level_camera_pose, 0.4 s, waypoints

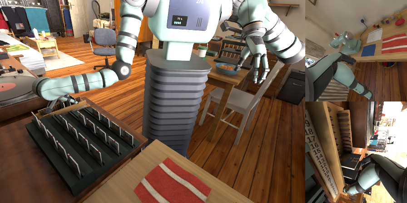R -368 413 642, 43 73 53, -78 -1 63, 40, tips 12 3 104, 13 75 105, 5 37 60. L 313 157 462, 0 100 0, -13 0 99, 81, tips 13 10 103, 18 -89 104, 3 -90 105. Base. Camera 1217, 4 52 85, 100 -7 0
R408603411543573553422499563040t500500500i500500500m500500500 L578539365500600500487500599081t500500500i500500500m500500500 B500500500

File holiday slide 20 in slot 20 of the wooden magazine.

R405595406538576553419499559040i500501500m500499503
